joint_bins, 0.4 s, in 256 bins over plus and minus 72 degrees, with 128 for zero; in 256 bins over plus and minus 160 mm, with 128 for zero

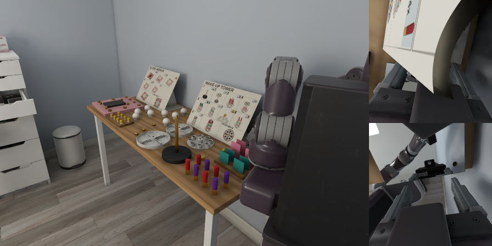R joints -41 52 14 71 5 38 -37, 442 154 43, 2 9 -100, 96 -28 0, 80. L joints 12 27 52 64 -45 33 100, 504 371 52, 12 42 -90, 96 -27 0, 80. Torso joints 627. Base. Camera -620 56 600, 76 52 -40, 57 -82 1

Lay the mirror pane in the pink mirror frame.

128 132 129 126 128 125 128 217 130 135 128 123 127 126 128 217 128 128 128 128
